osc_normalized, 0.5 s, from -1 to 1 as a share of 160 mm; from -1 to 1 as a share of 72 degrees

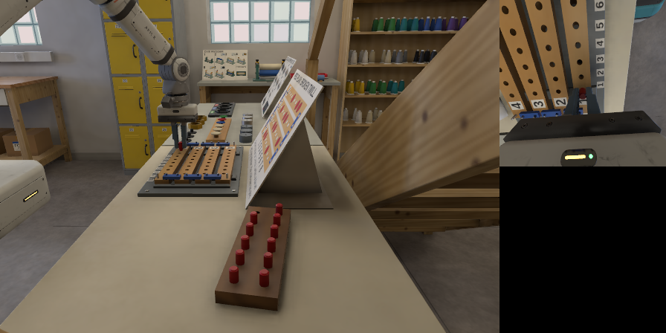R 402 491 49, 0 1 -100, -100 0 0, 13. Camera 636 -512 348, -2 94 -35, 100 2 -1

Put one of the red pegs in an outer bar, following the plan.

[0.001, 0.001, -0.026, 0.000, 0.000, 0.000, 0.52]
